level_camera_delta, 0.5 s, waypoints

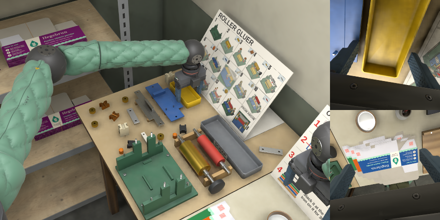R 335 800 476, 0 100 0, 49 0 -87, 110. L 105 1074 1100, 0 100 0, 87 0 50, 84. Base. Camera 1103, 1 73 69, 100 -1 0

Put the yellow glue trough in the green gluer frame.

R500500500500500500500 L500502500500500500460 B500499500
